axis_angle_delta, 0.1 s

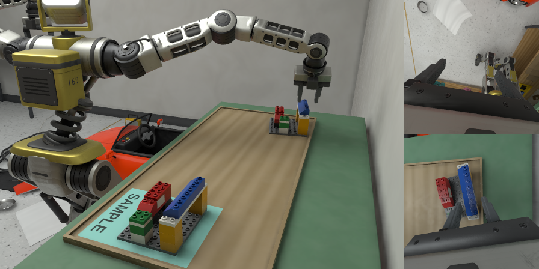R 297 -743 953, 45 7 -89, 15 -99 0, 44. L 288 364 1074, 0 0 -100, 0 -100 0, 110. Base. Camera -891 -794 1272, 87 32 -37, 34 -94 0

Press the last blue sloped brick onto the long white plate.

right position: -0.3 0.8 1.0; gripper: 8.4
left position: 0.0 0.0 0.0
base: 0.0 0.0 0.0
